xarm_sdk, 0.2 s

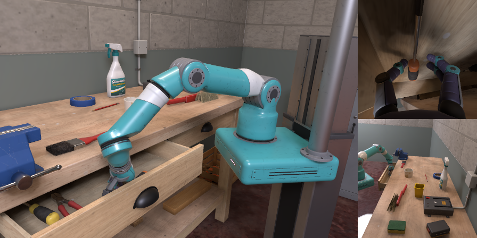R 499 74 744, -10 -48 -87, 89 -43 13, 36, tips 0 -26 123, 10 24 123, -10 25 123. Camera 478 843 1214, -16 -94 -30, -99 16 4
arm.set_servo_cartesian([499.2, 74.2, 744.4, 171.4, 28.4, 60.1])
arm.set_gripper_position(289)
arm.move_thumb(0.0, -26.0, 122.6)
arm.move_index(9.7, 24.2, 123.3)
arm.move_middle(-9.7, 24.5, 123.1)

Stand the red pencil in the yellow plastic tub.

arm.set_servo_cartesian([500.8, 75.5, 744.1, 169.8, 24.0, 60.4])
arm.set_gripper_position(290)
arm.move_thumb(0.0, -25.5, 122.7)
arm.move_index(9.7, 24.3, 123.3)
arm.move_middle(-9.7, 24.0, 123.0)
